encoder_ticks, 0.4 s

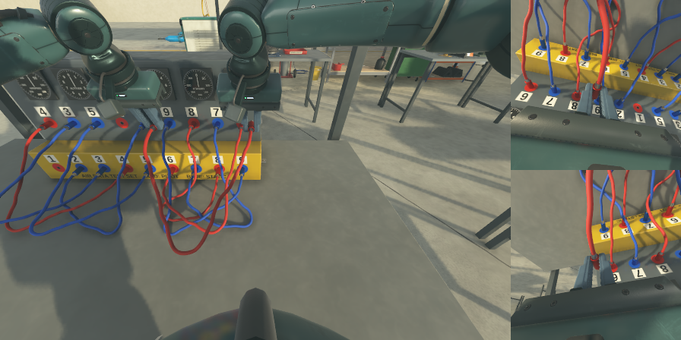R joints 122 10 -104 86 98 -78 74, 519 10 243, 42 -1 -91, 1 100 0, 14. L joints 107 51 -84 102 85 -90 50, 527 235 244, 42 -1 -91, 1 100 0, 14. Torso joints 357. Base. Head 0 40. Camera 115 -1 445, 77 0 -64, 0 -100 0
3441,2164,862,3024,3166,1159,2893,14,3261,2624,1093,3203,3014,1021,2620,14,357,0,0,2048,2049,2498

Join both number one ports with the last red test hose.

3441,2164,862,3024,3166,1158,2893,0,3261,2625,1093,3203,3015,1021,2620,0,357,0,35,2048,2048,2498
